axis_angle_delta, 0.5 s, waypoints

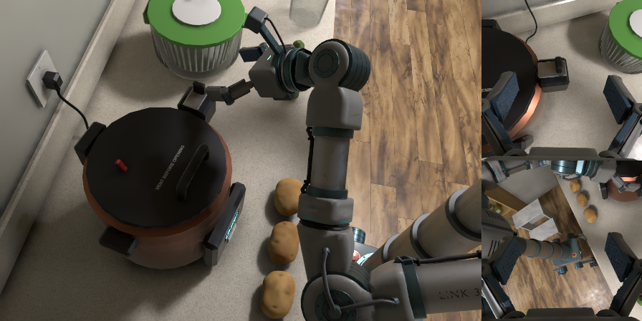R 389 -161 584, -7 75 -66, 91 -22 -35, 96. L 578 39 318, 80 -20 -57, -24 -97 1, 96. Camera 442 510 849, 9 -51 -86, -95 -30 7

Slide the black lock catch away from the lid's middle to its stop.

right position: 0.0 0.2 0.0; rotation: -0.88 -0.30 -0.37 0.1
left position: -5.2 1.5 3.9; rotation: 0.39 0.91 -0.10 0.3; gripper: 9.6
